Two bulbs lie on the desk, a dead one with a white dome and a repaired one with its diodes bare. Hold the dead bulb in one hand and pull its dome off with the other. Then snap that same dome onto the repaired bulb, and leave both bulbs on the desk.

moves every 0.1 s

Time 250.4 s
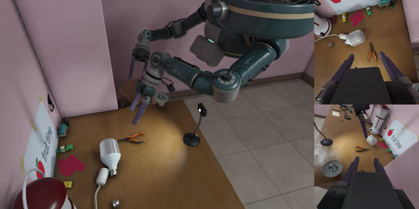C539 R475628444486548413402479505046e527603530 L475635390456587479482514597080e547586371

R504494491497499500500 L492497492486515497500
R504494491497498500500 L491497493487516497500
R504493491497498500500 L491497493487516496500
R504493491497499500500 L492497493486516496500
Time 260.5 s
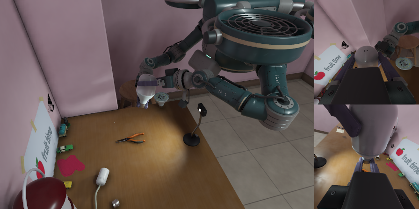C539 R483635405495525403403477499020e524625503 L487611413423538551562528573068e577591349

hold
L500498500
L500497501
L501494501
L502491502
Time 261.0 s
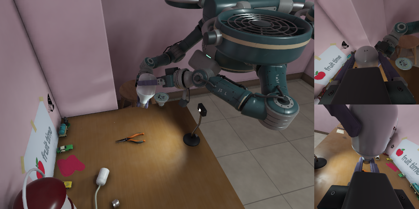C539 R484635404495524403403477499020e524625503 L487610413423539550562529573068e577591349

L503488503
L503485504
L504482504
L504485503
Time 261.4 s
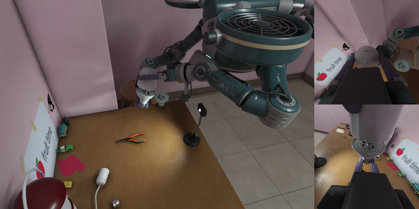C539 R483636405495525403403477499020e524625503 L489604414423538550562529573068e577590348

L504487503
L503489502
L501494501
hold
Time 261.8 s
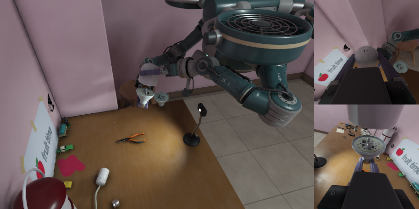C539 R483635405495525403403477499020e524625503 L489601415423538551562529573068e577588348

hold
hold
R499501502503500500500 L505504501501503499500
R497503504506499501500 L512510502501506498500
R494507507511498503500 L523519504501511496500
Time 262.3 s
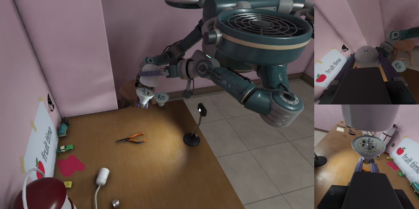C539 R483636405495529404403476498020e523624504 L491603415425539554565527571068e578588348

R491510510516497504500 L532526506501516495500
R490511513519497504500 L538530506501519494500
R489511514520497504500 L538530506501520494500
R489512515521496504500 L537530509502521494500
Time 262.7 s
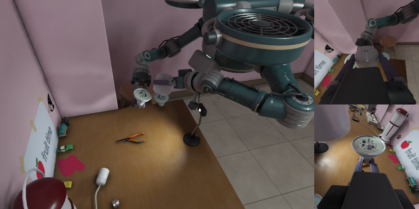C539 R479640410497550414404473488020e517617504 L505614418443543570581521554068e587588347

R489511515521496505500 L533529512502521494500
R489511515520496505500 L520526519502521494500
R489511515520497505500 L506524527502520494500e465519507
R488511515520496505500 L492522534501520493500
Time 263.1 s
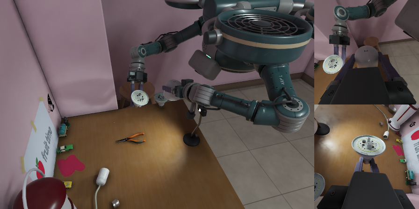C539 R475645416497572431407472475020e512609500 L514625425469544584595512529068e582594348

R488510515520496505500 L484521537501520493500
R489510515520496505500 L480520539501520493500
R489509515519497505500 L481519538501518494500
R491508513517497504500 L483517534501516495500
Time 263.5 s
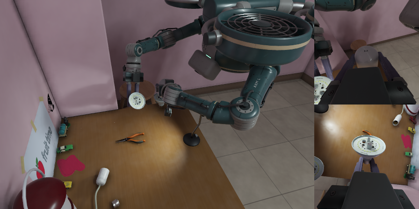C539 R470649422495588453411475463020e510601492 L507633440498544590600502502068e558603361

R493506510514498503500 L486514527500513496500
R496504506508498502500 L492508515500507497500
L496503505
R500501500500500500500
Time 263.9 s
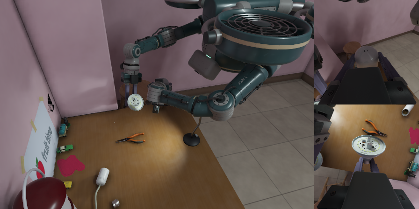C539 R468651425493593465413477457020e510597487 L504637447511543589599497489068e548605371

hold
hold
R500499500 L500503500500500501500
L501506500
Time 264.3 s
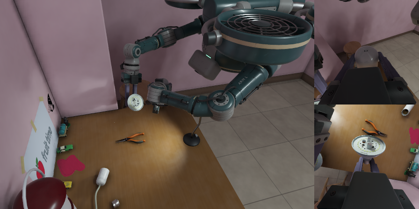C539 R468651425493593465412477458020e510597487 L504637447510543589599498490068e548605371

L501510500
L500512500
L500513501500500501500e500502502
L500512500499500501500
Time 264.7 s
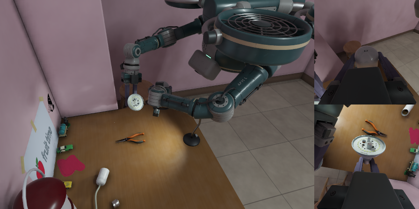C539 R468650425493593465412477458020e510597487 L504641447510543590599499489068e548607372

L500510499
L501510499
L501509499499500500500
L501510499
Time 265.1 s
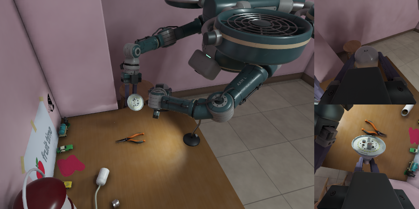C539 R468650425493593465412477458020e510597487 L504644447510543590599499489068e549608372

L501511499
L501511498497500500500
hold
hold
R501500500 L501508499497499500500
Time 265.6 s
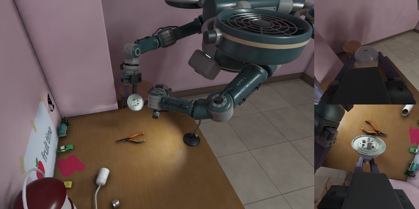C539 R468651425493593465412477458020e510597487 L504644447510543590599499489068e548608373

L501504499
L501498499498499500500
L500492500499500500500
L500491500
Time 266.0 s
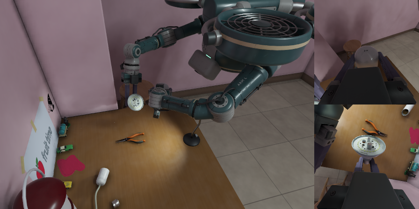C539 R469651425493593465412477458020e510597487 L504643447510544589599499490068e549607372

hold
hold
hold
hold
L500502500
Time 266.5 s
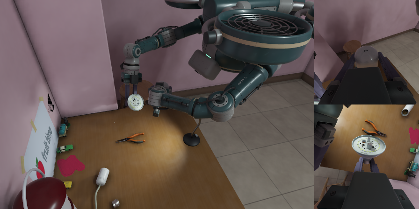C539 R468651425493593465412477458020e510597487 L504642447510544589599499489068e548607372

L500504500501500500500
L500505500
L500504500
L499504500500500500512
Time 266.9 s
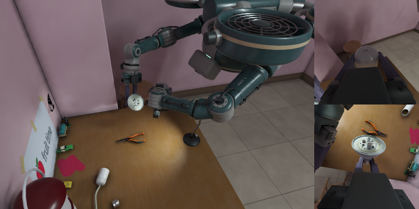C539 R469651425493593465412477458020e510597487 L504643447510543590599499489068e549608372

hold
hold
hold
hold
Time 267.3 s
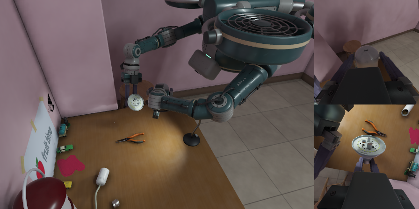C539 R469651425493593465412477458020e510597487 L504644447510543590599499489080e548608373

hold
L500498496
L499495491
L498491482
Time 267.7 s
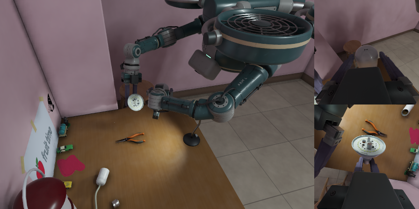C539 R469651425493593465412477458020e510597487 L504643445510543590599499489080e549608372

L498487476
L497481471
L496475470
L495472471498498501500
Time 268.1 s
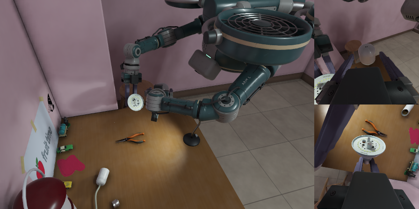C539 R468651425493593465412477458020e510597487 L502634434509544590599499490080e550604368

L493474474496497503500e505480486
L489484478493494506500
L484493482490491508500
L481501484488489509500
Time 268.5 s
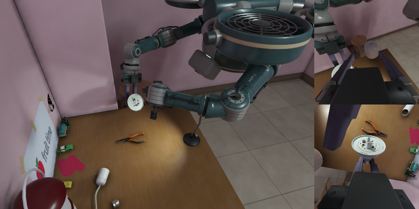C539 R468651425493593465412477458020e510597487 L497628425496554584600507499080e553597362

L480504485486489510500
L480505485486488510500
L480505484486488510500
L480505484486488510500
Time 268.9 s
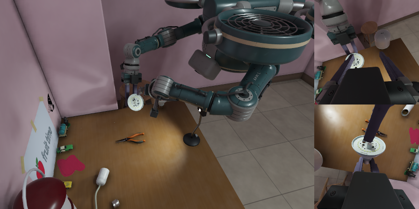C539 R469651425493593465412477458020e510597487 L489631419475567570597522513080e556593359

L480504484486488510500
L481504484487489510500
L483503486488490509500e504491496
L488502490491492507500e501492498
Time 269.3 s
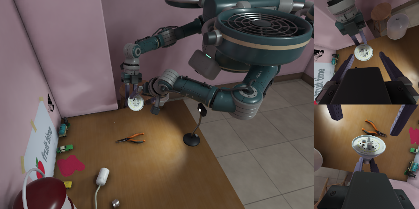C539 R469651425493593465412477458020e510597487 L482632413457573553590538521080e558590357

L492500493494495505500e502495498
Le501498499
hold
L500500500
hold
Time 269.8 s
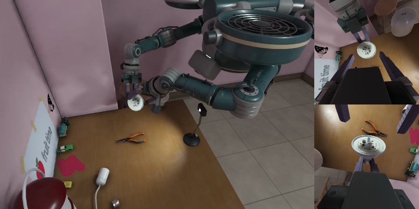C539 R469651425493593465412477458020e510598487 L480632412453574549588541523080e558588357

hold
L498503502499499500500
L495507505
L492513509498498501500
L489518512
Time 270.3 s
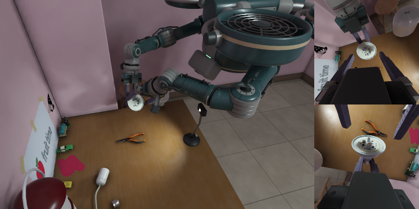C539 R468651425493593465412477458020e510597487 L479635413452574547588542523080e556589358

L489517512
L490514509500499500460
L494509505500499500460
L497504502499500500460
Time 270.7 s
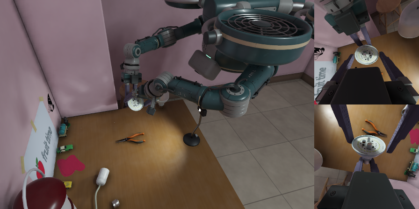C539 R468651425493593465412477458020e510597487 L475640417451574546587542524080e552592362

hold
L500500500500500500460
L500500500500500500490
L500500500500500500490
L500500500500500500490
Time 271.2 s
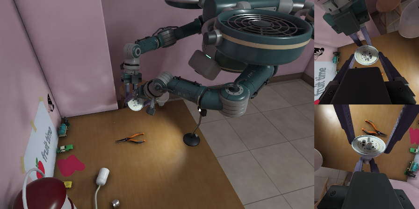C539 R469651425493593465412477458020e510598487 L475641417451574546587543524072e552592362

hold
hold
hold
hold
R500500500500500500526
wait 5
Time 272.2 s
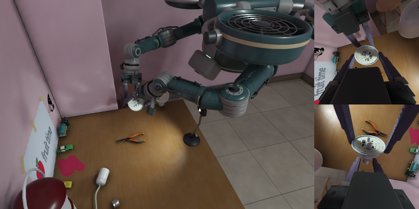C539 R469651425493593465412477458042e510598487 L475641417451575545587542524072e552592362

hold
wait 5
R500498501
R500493503
R501486505 L500500499
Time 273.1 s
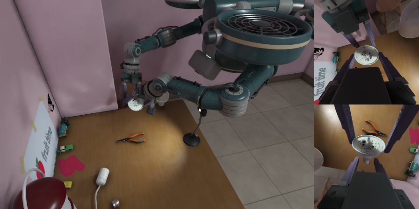C539 R469650426493593465412477458046e510597488 L475641417451575546587543524072e552592362

R502478507 L500500498501499500500
R504475509 L501501493503496501500
R505476508 L501503486505491501500
R506482506 L501505478507487502500
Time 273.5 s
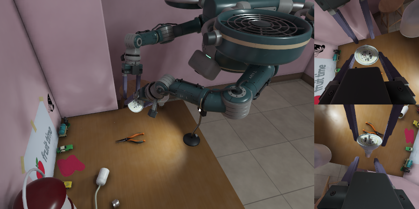C539 R470641429493593465412477458046e508595493 L475641415448572545585542530072e554593360

R505488504 L501506473508484502500
R503493502500500500534 L501506470509482502500
L502506471510481502500
L502507470510481502500
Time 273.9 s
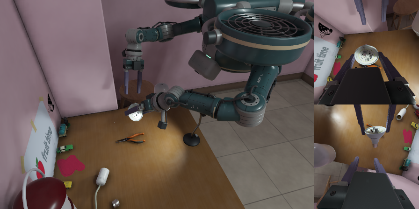C539 R471637430493593465412477458046e508594495 L475644403436565540574539555072e563596355

L502507470510482502500
L501507469510482502500
L501507468509481502500
L502507468509481502500
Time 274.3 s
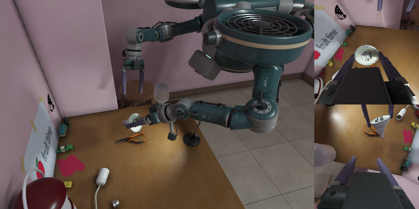C539 R471637430493593465412477458066e508594494 L476646392426559532558533574072e571599352

L502507468510481502500
L502507468510481503500
L502507468510481502500
L503507469510481502500
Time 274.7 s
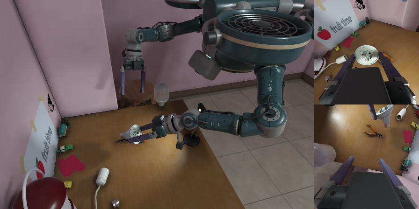C539 R471637430493593465412477458080e508594494 L477649378417553517533521592072e578603352

L503507468510481502500
L503507468509482502500
L503507468509481502500
L503508468510481502500
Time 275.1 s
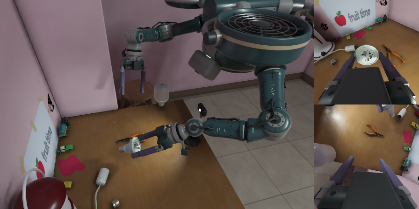C539 R471637430493593465412477458080e508594494 L478652365413550502508509599072e583608353

L503508468510481503500
L504508468509481503500
L504507468509481502500
L504507470509482502500e501509506
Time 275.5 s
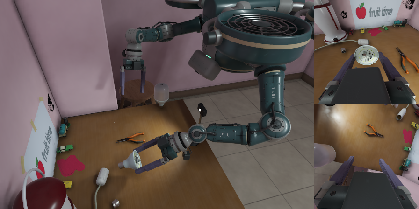C539 R471637430493593465412477458080e508594494 L479655352413548486481495598072e585614356

L503506473509484502500
L503505481506489501500
L502503490503494500500
hold
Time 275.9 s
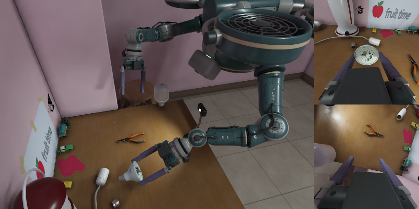C539 R471637430493593465412477458080e508594494 L480658344416548476466486593072e585616357

hold
hold
L499503500
L499507500
L500511501
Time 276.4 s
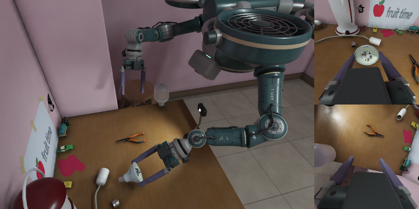C539 R471637430493593465412477458080e508594494 L480659344416548476465486593072e585617358

L500512501500500499500
L500511500
L500507500500500499510
hold
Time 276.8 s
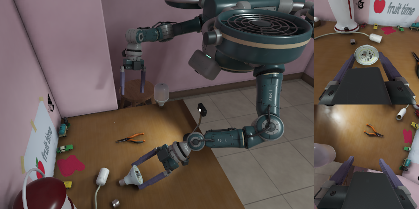C539 R471637430493593465412477458080e508594494 L480663344416549475465487593072e584619360

L500501500
hold
L500500500
hold
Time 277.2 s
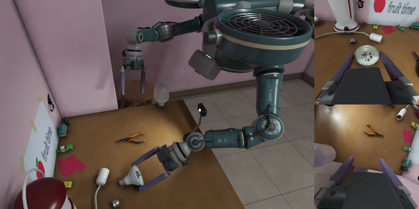C539 R471637430493593465412477458080e508594494 L480663344416549476465487593080e584619360

hold
hold
L503498501
L507495502
L514489504
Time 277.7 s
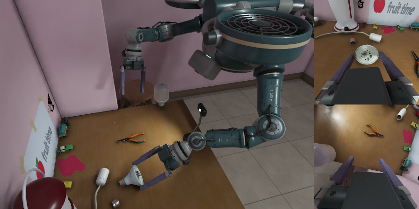C539 R471637430493593465412477458080e508594494 L482662345416549476465487593080e585618359

L520482505
L524474506
L524470507
L519473507
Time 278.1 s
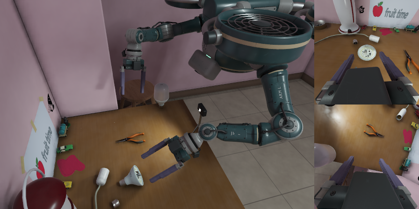C539 R471637430493593465412477458080e508594494 L490653347417549475465487593080e594612355

L513480505
L506490502
hold
hold
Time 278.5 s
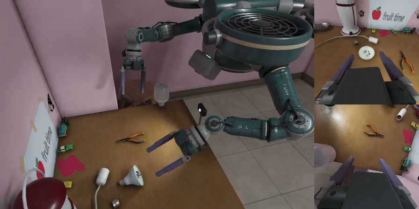C539 R471637430493593465412477458080e508594494 L494648348417549475465487593080e597607352

hold
hold
hold
hold
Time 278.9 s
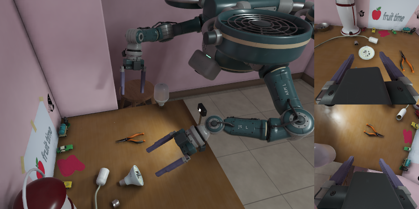C539 R471637430493593465412477458080e508594494 L494648348416549476465487593080e597607352

hold
hold
hold
hold
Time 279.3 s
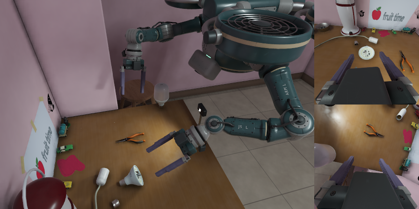C539 R471637430493593465412477458080e508594494 L494648348416549476465487593080e597607352

done
